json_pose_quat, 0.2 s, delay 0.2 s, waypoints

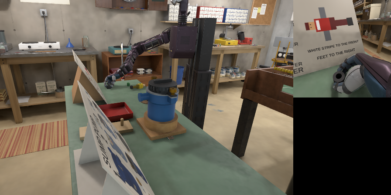R 578 103 818, 25 67 -70, 94 -35 0, 26, tips 12 17 105, 20 55 106, 6 56 106, -8 34 56, -18 33 50. Base. Camera 472 1399 1245, -12 -92 -37, -99 12 3
{"arm": {"position": [0.578, 0.103, 0.818], "rotation": [0.222, -0.757, -0.526, -0.319], "gripper": 0.026, "thumb": [0.012, 0.017, 0.105], "index": [0.020, 0.055, 0.106], "middle": [0.006, 0.056, 0.106], "ring": [-0.008, 0.034, 0.056], "little": [-0.018, 0.033, 0.050]}, "base": [0.000, 0.000, 0.000]}

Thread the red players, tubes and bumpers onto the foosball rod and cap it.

{"arm": {"position": [0.571, 0.094, 0.863], "gripper": 0.009, "thumb": [0.013, 0.034, 0.101], "index": [0.019, 0.048, 0.104], "middle": [0.005, 0.049, 0.102], "ring": [-0.008, 0.034, 0.052], "little": [-0.018, 0.033, 0.046]}, "base": [0.000, 0.000, -0.001]}
